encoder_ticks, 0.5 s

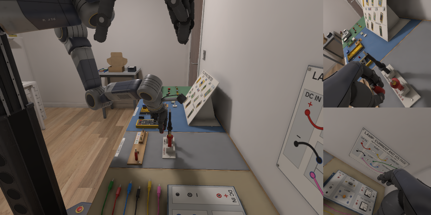R joints -39 102 59 101 -75 -100 -59, 489 -258 489, 0 0 -100, 100 0 0, 96, tips 15 -12 123, 21 106 124, 4 106 125, -13 107 122, -28 104 102. L joints -30 30 0 74 -38 -115 101, 475 115 128, 0 0 -100, -9 -100 0, 9, tips 15 -33 124, 24 -57 126, 6 -59 125, -10 -43 56, -22 -42 51. Torso joints 697. Base. Camera 548 -510 482, -11 92 -38, 99 12 0
1606,3209,2720,3202,1199,905,1377,96,15,-12,123,21,106,124,4,106,125,-13,107,122,-28,104,102,1712,2390,2052,2886,1621,738,3201,9,15,-33,124,24,-57,126,6,-59,125,-10,-43,56,-22,-42,51,697,0,0,2048

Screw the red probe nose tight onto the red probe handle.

1607,3211,2719,3200,1198,903,1378,96,15,-12,123,21,106,124,4,106,125,-13,107,122,-28,104,102,1624,2582,2369,2674,1430,733,3333,0,16,-44,121,23,-52,124,5,-54,123,-10,-43,56,-21,-42,51,696,0,0,2048
